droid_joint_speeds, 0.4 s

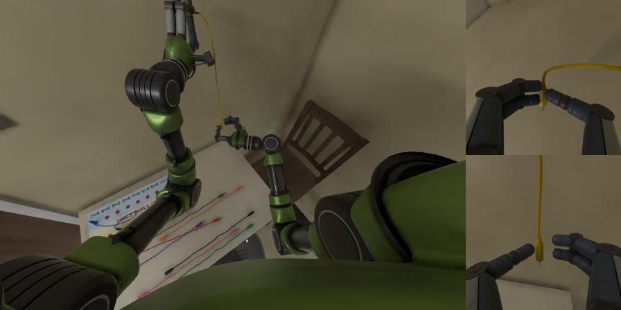R joints 3 -2 121 77 -76 25, 587 -70 299, 88 48 0, 48 -87 12, 25, tips 0 -21 130, 12 20 131, -12 20 131. L joints -25 38 134 0 -89 0, 601 -20 678, 76 -35 55, 50 -23 -84, 5, tips 0 11 128, 12 -10 130, -12 -11 130. Torso joints 573. Base. Camera 101 -16 805, 52 -12 -84, -22 -98 0

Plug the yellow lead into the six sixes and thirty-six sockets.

[-0.01, -0.01, 0.01, -0.01, 0.01, 0.01, 0.92, 0.000, 0.022, 0.000, 0.000, -0.018, 0.000, 0.000, -0.018, 0.000, 0.00, 0.00, 0.00, 0.00, 0.00, 0.00, 1.00, 0.000, 0.000, 0.000, 0.000, 0.000, 0.000, 0.000, 0.000, 0.000, 0.000, 0.000, 0.000, 0.000]
